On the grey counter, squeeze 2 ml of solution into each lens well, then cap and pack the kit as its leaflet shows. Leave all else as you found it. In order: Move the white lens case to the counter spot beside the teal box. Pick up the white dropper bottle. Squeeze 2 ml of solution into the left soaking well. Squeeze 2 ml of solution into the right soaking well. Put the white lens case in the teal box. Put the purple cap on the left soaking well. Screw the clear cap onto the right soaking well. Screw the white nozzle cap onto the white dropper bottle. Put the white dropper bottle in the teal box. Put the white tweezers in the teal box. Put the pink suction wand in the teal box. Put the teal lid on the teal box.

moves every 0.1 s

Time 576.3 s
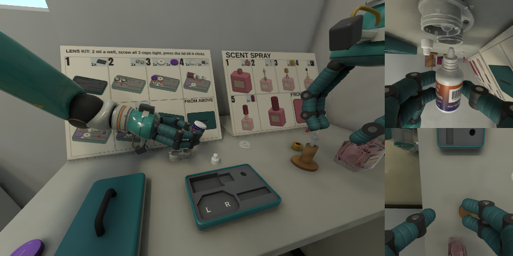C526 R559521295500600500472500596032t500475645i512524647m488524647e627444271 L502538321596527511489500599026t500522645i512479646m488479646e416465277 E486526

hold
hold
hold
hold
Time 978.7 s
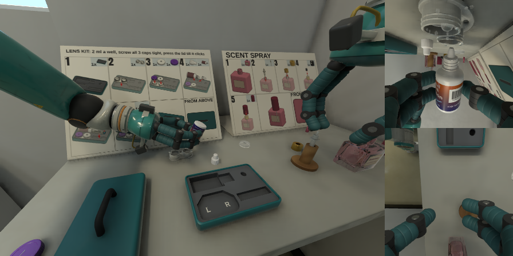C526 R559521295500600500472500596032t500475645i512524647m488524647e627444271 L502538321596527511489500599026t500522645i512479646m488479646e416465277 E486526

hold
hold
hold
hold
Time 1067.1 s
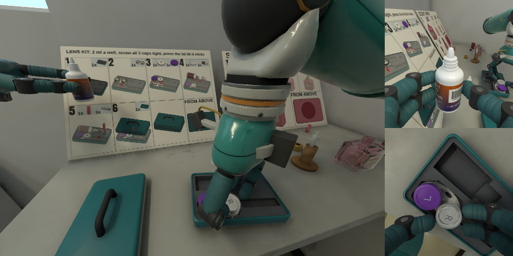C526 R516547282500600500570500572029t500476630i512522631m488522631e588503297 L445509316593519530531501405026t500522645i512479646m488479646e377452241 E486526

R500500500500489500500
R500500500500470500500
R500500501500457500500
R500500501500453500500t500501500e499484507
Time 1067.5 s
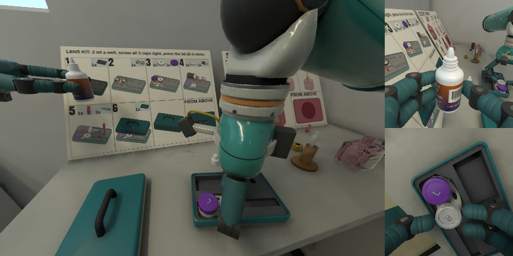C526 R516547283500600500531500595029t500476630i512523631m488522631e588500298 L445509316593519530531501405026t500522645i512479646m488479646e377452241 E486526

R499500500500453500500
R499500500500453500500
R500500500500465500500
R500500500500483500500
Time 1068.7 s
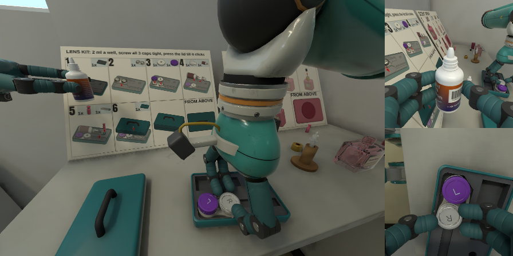C526 R516547283501600500476500597022t500479630i512518631m488519631e587495301 L445509316593519530531501405026t500522645i512479646m488479646e377452241 E486526

R501501500500534500500t500506495i500494496m500494496
R501500500500545500500t500509495i500493496m500493496
R501500500500547500500i500493497m500493497
R500500500500547500500t500510495i500492497m500492497e500510496
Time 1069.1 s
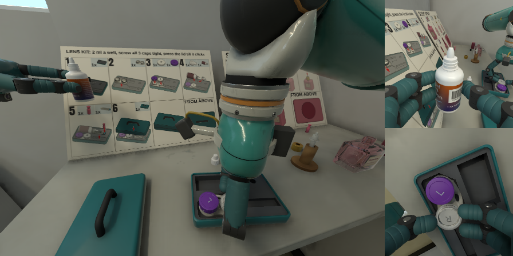C526 R516547283500600500540500592022t500479630i512518631m488518630e588500299 L445509316593519530531501405026t500522645i512479646m488479646e377452241 E486526

R500500500501546500500
R500500499501531500500
R500500499500513500500
hold
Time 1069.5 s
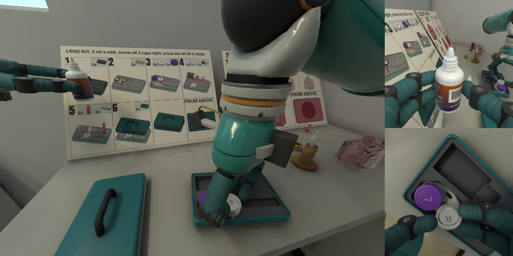C526 R516547282500600500570500571022t500479630i512517631m488518631e588503298 L445508316593519530531501405026t500522645i512479646m488479646e377451241 E486526

R500500500
hold
Rt500506497i500496498m500496498
Rt500501500i500499500m500499500
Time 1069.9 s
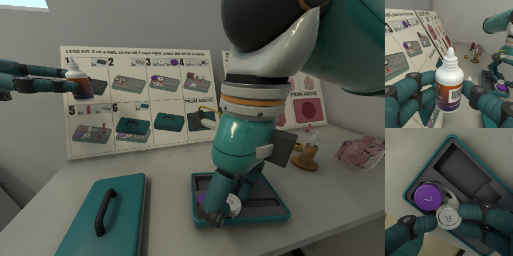C526 R516547282500600500570500571022t500479630i512517631m488518631e588503298 L445509316593519530531501405026t500522645i512479646m488479646e377451241 E486526

Rt500499500i500501500m500501500
Rt500497500i500503500m500503500
Rt500496500i500504500m500504500
Rt500497500i500504500
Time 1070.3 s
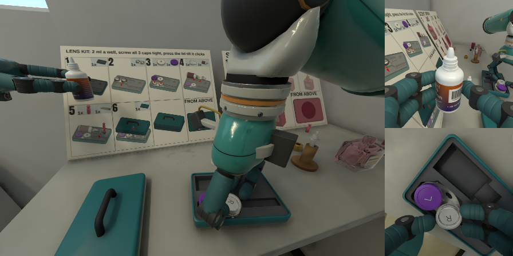C526 R516547282500600500570500571028t500476630i512520631m488521631e588503298 L445509316593519530531501405026t500522645i512479646m488479646e377451241 E486526

Rt500499500
Rt500501500
R500500500500491500500
R500500500500473500500
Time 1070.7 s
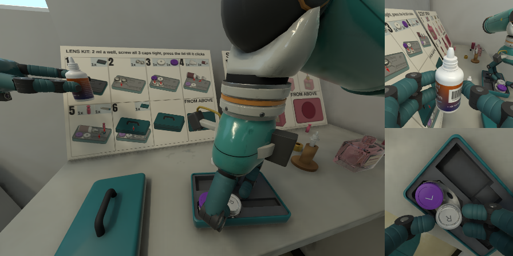C526 R516547282500600500563500578029t500476630i512522631m488522631e588502298 L445509316593519530531501405026t500522645i512479646m488479646e377451241 E486526

R500500501500459500500
R499500501500454500500
R499500500500453500500 Li500509497m500510497
R499500500500453500500
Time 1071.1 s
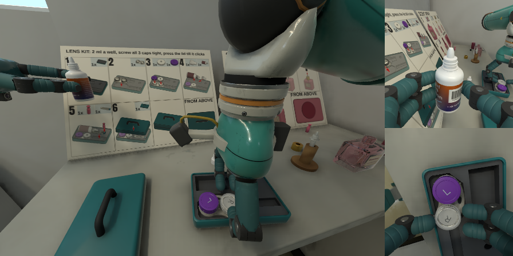C526 R516547283500600500499500600029t500477630i512522631m488522631e588498300 L445509316593519530531501405026t500522645i512479646m488479646e377451241 E486526

R500500500500462500500
R500500500500480500500
hold
hold
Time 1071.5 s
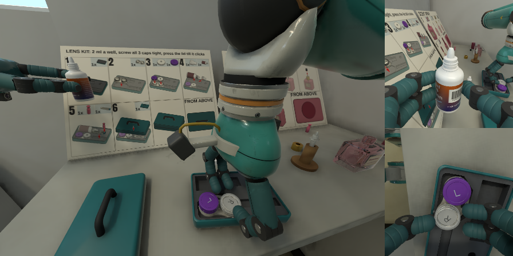C526 R516547283500600501473500596029t500477630i512522631m488522631e587495301 L445509316593519530531501405026t500522645i512479646m488479646e377451241 E486526

hold
Rt500505500i500494500m500495500
hold
Rt500505500m500495500
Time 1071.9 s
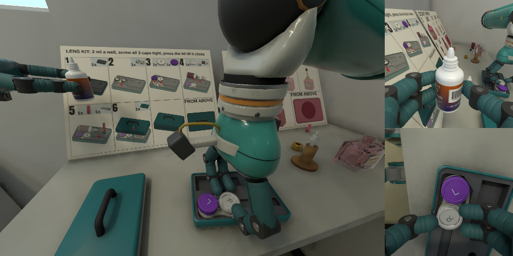C526 R516547283500600501474500596022t500480630i512518631m488519631e587495301 L445509316593519530531501405026t500522645i512479646m488479646e377451241 E486526

Rt500499500m500499500
Rt500502498i500497498m500497498
Rt500505496i500494497m500494497
Rt500506496i500495497
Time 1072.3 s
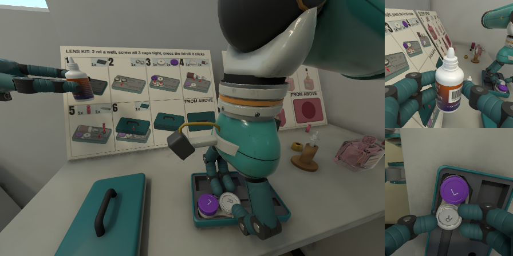C526 R516547283500600501474500596022t500479630i512517631m488519631e587495301 L445509316593519530531501405026t500522645i512479646m488479646e377451241 E486526

Rt500507496i500494497
R500500500500505500500m500494498
R500500500500514500500t500507497
R500500500500516500500
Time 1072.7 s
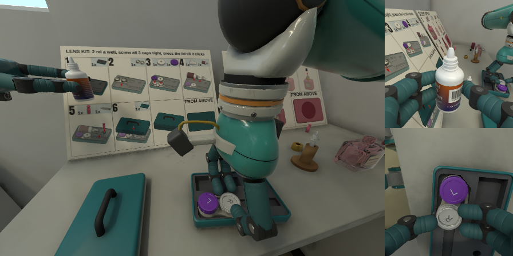C526 R516547283500600500486500599022t500479630i512517631m488519631e587496301 L445509316593519530531501405026t500522645i512479646m488479646e377451241 E486526

R500500500500509500500
hold
hold
hold
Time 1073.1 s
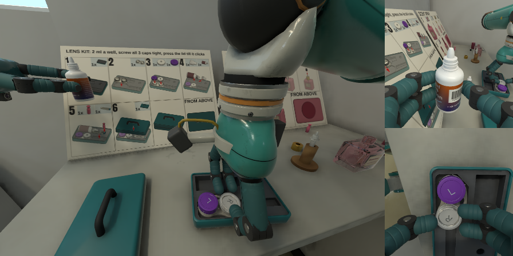C526 R516547283500600500490500600022t500479630i512517631m488519631e587497300 L445509316593519530531501405026t500522645i512479646m488479646e377451241 E486526

R501501500500504500500t500510495i500492496m500492496
R501502500500510500500
R501503500500513500500t500511495i500491496m500491496
R500504500500514500500t500512494i500490495m500490496
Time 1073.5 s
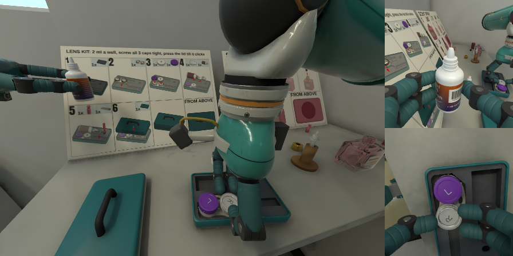C526 R516547283500600500505500600022t500479630i512517631m488519631e588498300 L445509316593519530531501405026t500522645i512479646m488479646e377451241 E486526

R500503500500515500500t500513493i500489495
R500503500500515500500
R501503500500515500500
R501503500500515500500
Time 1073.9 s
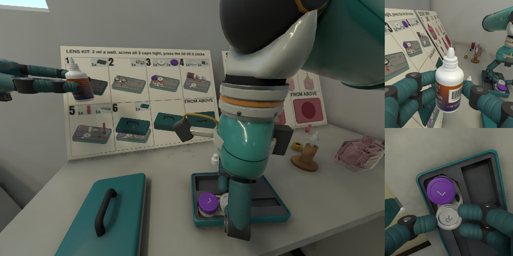C526 R516547283500600500526500596022t500479630i512517631m488519631e588499299 L445509316593519530531501405026t500522645i512479646m488479646e377452241 E486526

R501503500500515500500
R501503500500515500500
R501504500500515500500
R500503499500515499500
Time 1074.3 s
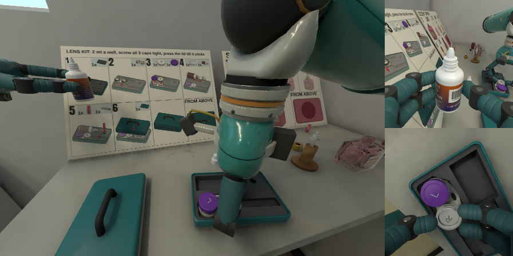C526 R516547283500600501547500588022t500479630i512517631m488519631e588501298 L445509316593519530531501405026t500522645i512479646m488479646e377451241 E486526

R501503499499515499500
R501503500499515500500
R501504500500515500500
R501503500500515500500
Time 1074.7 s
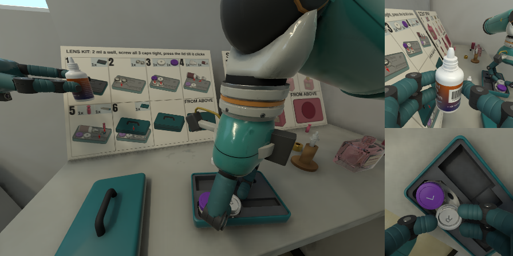C526 R516547283500600500565500576022t500479630i512517631m488519631e588503297 L445509316593519530531501405026t500522645i512479646m488479646e377451241 E486526

R501503500500511500500
hold
hold
R500500500
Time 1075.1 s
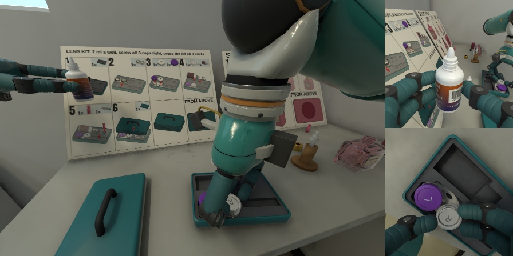C526 R516547283500600500570500572022t500479630i512517631m488519631e588504297 L445509316593519530531501405026t500522645i512479646m488479646e377451241 E486526

hold
hold
hold
hold
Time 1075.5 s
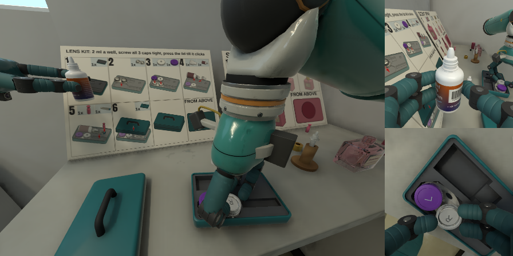C526 R516547283500600500570500572022t500479630i512517631m488519631e588504297 L445508316593519530531501405026t500522645i512479646m488479646e377451241 E486526

Rt500507496i500494497m500494497
Rt500501500i500499500m500499500
Rt500499500i500501500m500501500
Rt500497500i500503500m500503500
